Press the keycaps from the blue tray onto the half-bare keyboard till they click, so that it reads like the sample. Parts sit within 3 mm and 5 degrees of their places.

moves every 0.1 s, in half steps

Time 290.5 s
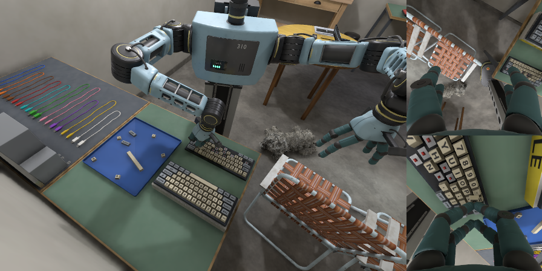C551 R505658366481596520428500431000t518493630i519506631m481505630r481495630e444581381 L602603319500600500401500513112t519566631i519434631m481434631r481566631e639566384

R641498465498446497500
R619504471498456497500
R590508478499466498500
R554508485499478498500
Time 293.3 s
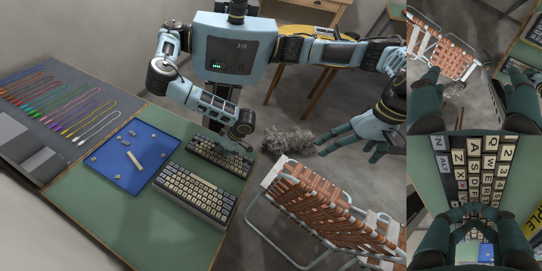C551 R527666360478597512452500412000t518493630i519507630m481506630r481494630e470588375 L602603320500600500401500513112t519566631i519434631m481434631r481566631e639566384

R495518503t500511495i500482491m500484491r500516491
R497508502t500513494i500480490m500482490r500518490
R498494501t500514493i500477488m500480488r500520488
R498484501t500515492i500476486m500479487r500521487
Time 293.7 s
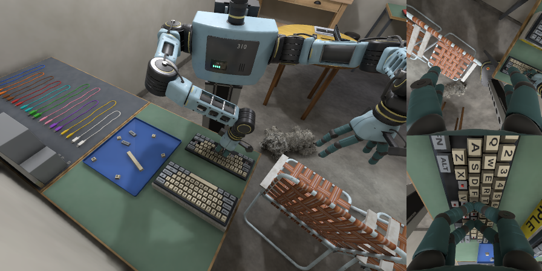C551 R527666360478597512452500412000t518493631i519506631m481505630r481495630e470588375 L602603319500600500401500513112t519566631i519434631m481434631r481566631e638566384

R497478502
R498478504i500477487m500479488
hold
hold
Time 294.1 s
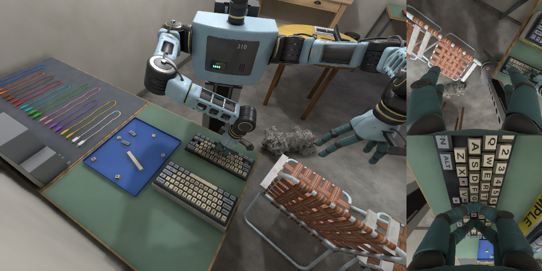C551 R527663360477597512452500412000t518495630i519505630m481505630r481495630e469586375 L602603320500600500401500513112t519566631i519434631m481434631r481566631e639566384

hold
hold
R488494507500512500500t500512494i500481489m500482489r500518489
R474488516500528500500t500503498i500492495m500492495r500508495
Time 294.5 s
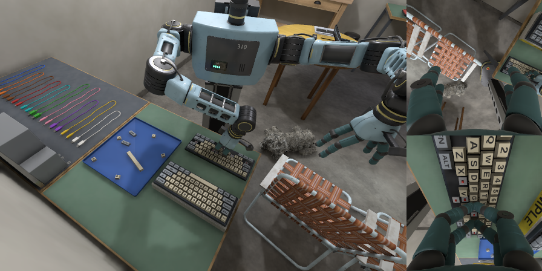C551 R526662361478597513449500414000t518495630i519505630m481505630r481495630e469586375 L602603319500600500401500513112t519566631i519434631m481434631r481566631e639566384

R450484526500552500500t500494501i500506500m500505500r500494500
R427484533500574500500t500490501i500511501m500510501r500490501
R406488542500596500500
R395490546500610500500i500507501
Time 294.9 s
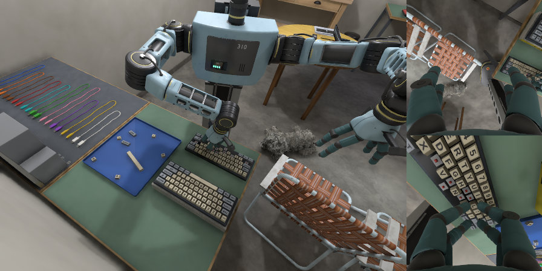C551 R513660367486597521415500447012t518485631i519514631m481514631r481486631e454585377 L602603319500600500401500513112t519566631i519434631m481434631r481566631e639566384

R390492547503616501500
R389494545503618501500e362486578
R390496542503618501500t500501500i500499500e368492595
R390498542501618502500i500499500e376494612
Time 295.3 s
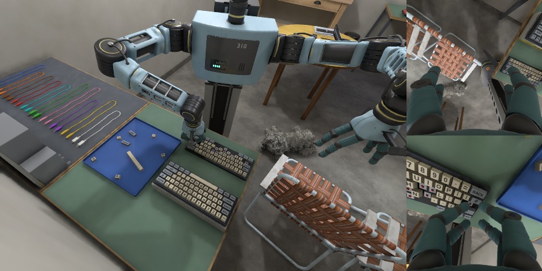C551 R494659374504597525401501516014t518485631i519515631m481515631r481485631e429583390 L602603319500600500401500513112t519566631i519434631m481434631r481566631e639565384

R390502539501618502500m500499500e383506631
R388502536503618501500e397508646
R387504534503616501500e415512656
R385506531503616501500
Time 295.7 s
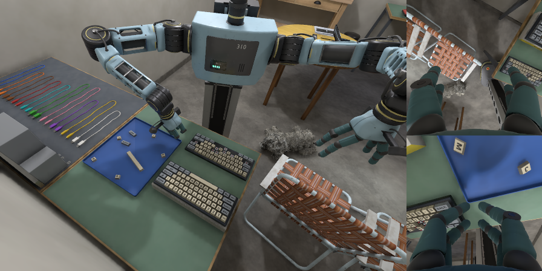C551 R475659380520597516436501577013t518485631i519515631m481515631r481485631e410584415 L602603319500600500401500513112t519566631i519434631m481434631r481566631e639566384

R384510529501618502500
R386514528501614502500
R404514524501596502500
R426514517501574502500
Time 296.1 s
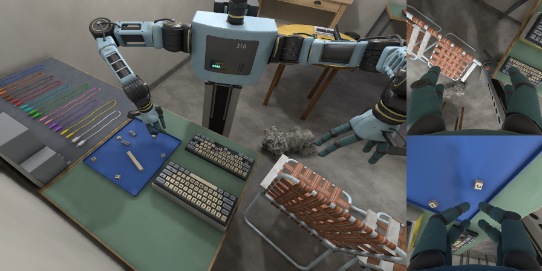C551 R456661384526596501496500600013t518485631i519515631m481514631r481485631e404588445 L602603320500600500401500513112t519566631i519434631m481434631r481566631e639566384

R454512509501546502500
R477512505501524502500
R495512503501510502500
R504514502
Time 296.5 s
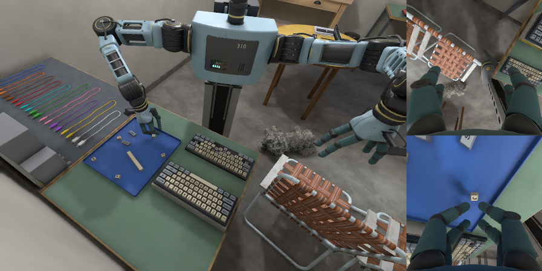C551 R452664384526597497512500599013t518485631i519515631m481514631r481485631e404589451 L602603319500600500401500513112t519566631i519434631m481434631r481566631e638566384

R506512501
R506510501
hold
hold
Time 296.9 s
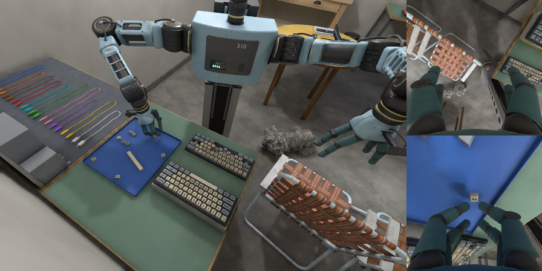C551 R453666384525597497512500599013t518485631i519515631m481514631r481485631e404589450 L602603319500600500401500513112t519566631i519434631m481434631r481566631e639566384

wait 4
R503500501
hold
hold
hold
